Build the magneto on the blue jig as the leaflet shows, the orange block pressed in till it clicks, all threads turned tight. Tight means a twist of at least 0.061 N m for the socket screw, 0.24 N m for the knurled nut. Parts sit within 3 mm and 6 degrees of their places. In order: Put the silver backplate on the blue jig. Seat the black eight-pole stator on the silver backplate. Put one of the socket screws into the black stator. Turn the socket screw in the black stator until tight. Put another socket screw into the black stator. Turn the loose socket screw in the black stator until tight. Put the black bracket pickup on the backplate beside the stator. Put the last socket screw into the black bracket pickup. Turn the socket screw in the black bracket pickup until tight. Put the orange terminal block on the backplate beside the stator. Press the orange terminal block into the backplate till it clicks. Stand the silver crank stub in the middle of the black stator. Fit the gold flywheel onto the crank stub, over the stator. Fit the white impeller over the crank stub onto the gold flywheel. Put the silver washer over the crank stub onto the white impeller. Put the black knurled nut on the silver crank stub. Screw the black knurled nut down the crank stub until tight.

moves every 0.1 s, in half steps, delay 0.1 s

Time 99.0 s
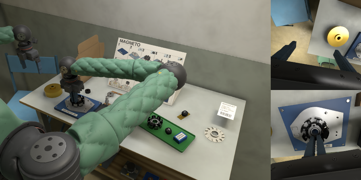C536 R424696485500600500591500458007e540623437 L359673523500600500590500457110e244620472

R500498497500594500500
R500498497500608500500e497510503
R502498496500610500500
R500498497500608500500
R500498497500610500500
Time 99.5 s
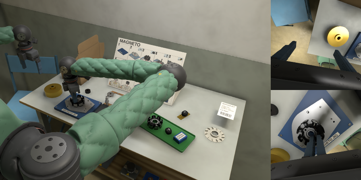C536 R424696485500600500519500402007e540625436 L359674523500600500590500457110e244620472

R500498497500610500500
R500498497501612499500
R500498497501610499500
R500496497500610500500
R500496497501608501500e496516501
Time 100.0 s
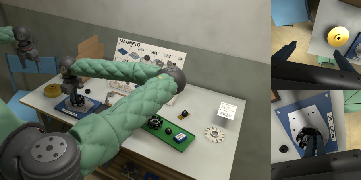C536 R424696485501600500433500425007e540629436 L359674523500600500590500457110e244620472

R500496497501608501500
R500496497500608500500
R500496497500608500500
R500496497500612500500e494516503
R500496497500610500500
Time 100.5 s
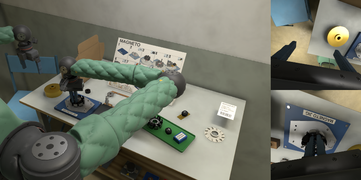C536 R424696485500600500401500517007e540633436 L359674523500600500590500457110e244620471

R500496497500580500500
R500496497500538500500
hold
hold
R501496499500500500510
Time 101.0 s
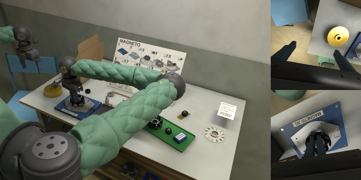C536 R424696485500600500420500560007e540635435 L359673523500600500590500457110e244620471

R501496499500500500506
hold
R502496496
hold
R500494497500486500500
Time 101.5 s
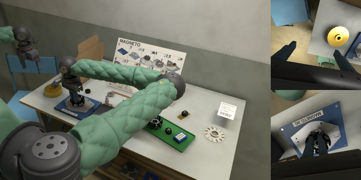C536 R424696485500600500419500559013e540634435 L359673523500600500590500457110e244620472

R500488497500464500500
R501486499500436500500
R501490499500410500500
R501496499500396500500
R500498497501394501500e494486505
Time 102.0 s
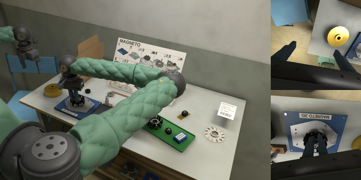C536 R424695485500600499401500489013e540631436 L359674523500600500590500457110e244620472

R500498497501392501500
R500496497500392500500
R500496497500390500500
R501496499500392500500
R501498499500392500500
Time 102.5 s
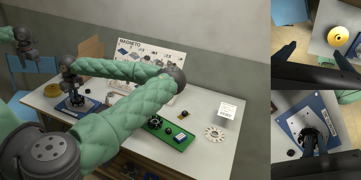C536 R424694485500600500447500415013e540628436 L359674523500600500590500457110e244620472

R500498497500392500500
R500498497500390500500e494490505
R500496497500390500500
R500496497500392500500
R501496499500394500500
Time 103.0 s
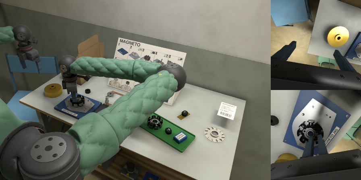C536 R424695485500600500552500415013e540624436 L359673523500600500590500457110e244620472

R501498499500394500500
R501498499500400500500
R502502496500430500500
R502504496500464500500
R500504497500486500500
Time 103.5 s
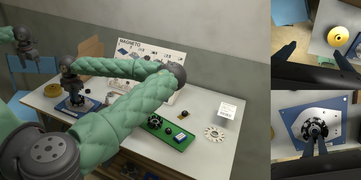C536 R424696485500600500593500463013e540624436 L359673523500600500590500457110e244620472

R499502499
R499502499
hold
hold
R503498497500500500487
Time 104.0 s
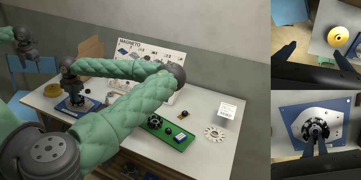C536 R424696485500600500593500463013e539624437 L359674523500600500590500457110e244620472

Re497498503
hold
hold
hold
R500496497500532500500
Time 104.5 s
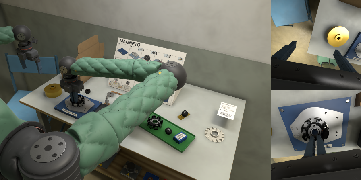C536 R424696485500600500593500463007e539623437 L359674523500600500590500457110e244620472

R500496497500576500500
R500496497501602501500
R502496496501610501500
R502496496500610500500
R500496497500610500500e497510503
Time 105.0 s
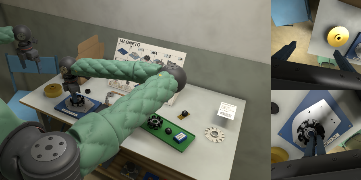C536 R424696485500600500522500403007e540627436 L359673523500600500590500457110e244620472

R500496497500610500500
R500496497500608500500
R500496497500610500500
R500496497500608500500
R500496497500608500500
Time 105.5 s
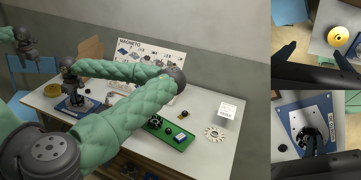C536 R424696485500600500430500429007e540630436 L359673523500600500590500457110e244620472

R500496497500610500500
R500496497500612500500
R501496499500610500500e496518501
R501496499500608500500
R500496497501610499500
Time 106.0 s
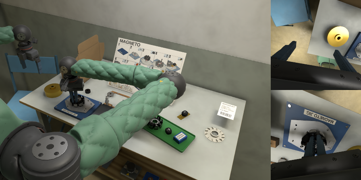C536 R424696485500600499401500513007e540634435 L359673523500600500590500457110e244620472

R500496497501604499500
R500496497500570500500
hold
R500496497500504500500
hold
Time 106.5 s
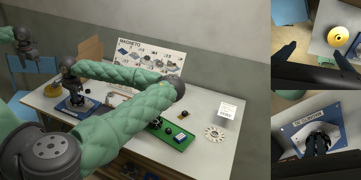C536 R424696485500600500420500560007e540637435 L359674523500600500590500457110e244620472

hold
R503496497500500500510
R503496497500500500506
hold
R500496497
R500496497500496500500
R500492497500480500500
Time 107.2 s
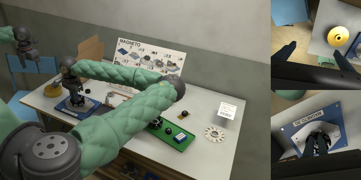C536 R424696485500600500419500559013e540636435 L359673523500600500590500457110e244620472

R501486499500458500500e497482506
R499486499500428500500
R499492499500404500500
R500498497500396500500
R503496497500392500500
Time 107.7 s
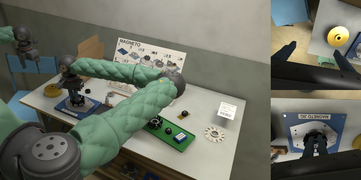C536 R424695485500600500400500493013e540632436 L359674523500600500590500457110e244620472

R503496497501392501500
R501498499501392501500
R500498497500392500500
R500496497500392500500e494488505
R500496497500390500500
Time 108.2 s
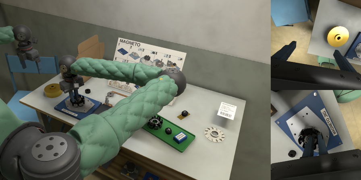C536 R424695485500600500452500413013e540629436 L359673523500600500590500457110e244620472

R500496497500390500500
R500498497500392500500
R501498499500390500500
R501498499500392500500e496492504
R500496497500392500500
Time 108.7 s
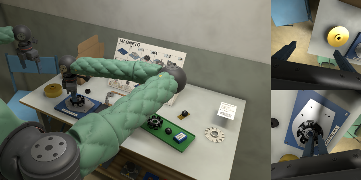C536 R424695485500600500548500412013e540625436 L360673523500600500590500457110e244620472

R500496497500390500500
R500500497500408500500
R501504499500442500500
R501504499500472500500
R500502497500488500500
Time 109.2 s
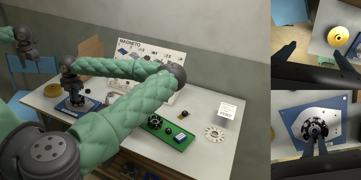C536 R424695485500600500592500461013e540624436 L359674523500600500590500457110e244619472

R500502497
hold
R500500497
hold
hold
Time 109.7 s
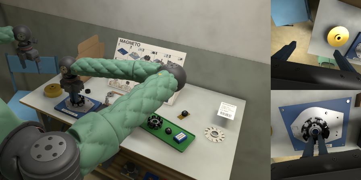C536 R424696485500600500593500464013e540625436 L359673523500600500590500457110e244619472

hold
R500496497500500500487
hold
hold
hold
R501498499501526501500
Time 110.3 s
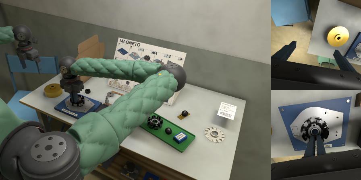C536 R424696485500600500593500464007e539625437 L360673523500600500590500457110e244619472

R501498499501568501500e500510500
R503498497500598500500
R502498496500608500500
R502498496500608500500
R502498496500610500500
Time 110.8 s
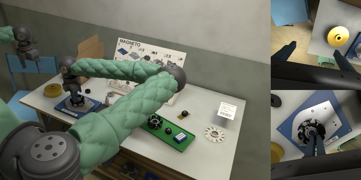C536 R424696485500600500545500410006e540627436 L359674523500600500590500457110e244619472

R500498497500608500500e497510503
R500496497500606500500
R500496497500608500500
R500496497500610500500
R501496499500608500500
